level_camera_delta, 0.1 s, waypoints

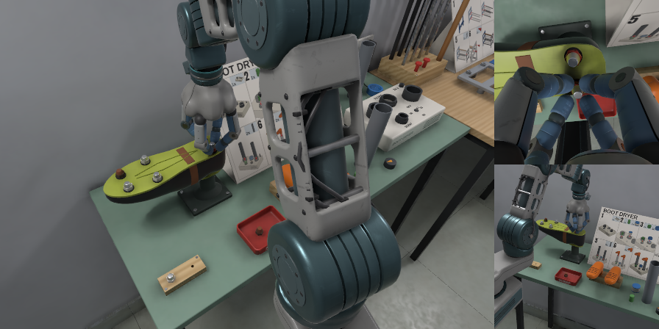R -67 487 550, 0 100 0, 96 0 -28, 17, tips 0 -18 157, 18 0 157, 0 18 157, -18 0 157. Base. Camera 677, 2 71 70, 100 -2 0

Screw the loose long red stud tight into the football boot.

R500500500500467500502t500499500i501500500m500500500r499500500 B500500500
